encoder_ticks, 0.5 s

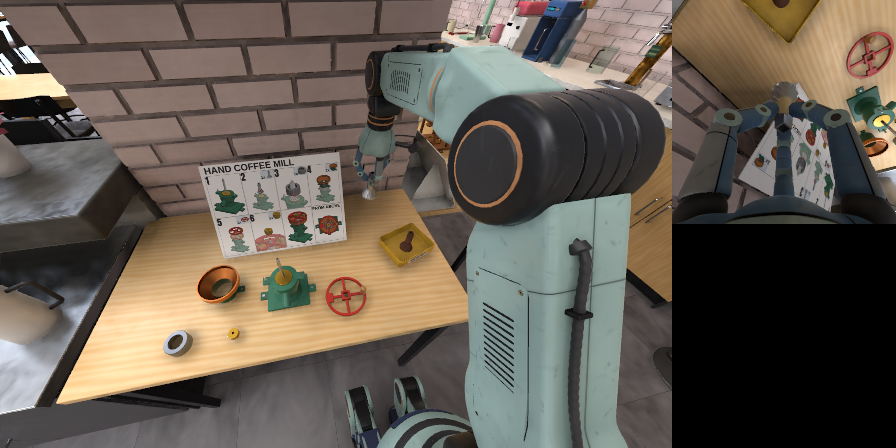R joints -1 21 68 0 79 -116, 544 12 260, 2 0 -100, -45 89 -1, 15, tips 0 -15 146, 13 7 145, -14 8 146. Torso joints 191. Base. Camera 55 196 638, 66 -11 -74, -17 -99 0
2033,2290,2824,2045,2945,733,15,0,-15,146,13,7,145,-14,8,146,191,0,0,2048

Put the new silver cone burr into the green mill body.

1892,2199,2971,2019,2900,918,0,0,-4,140,0,-2,137,1,-1,137,191,0,0,2048
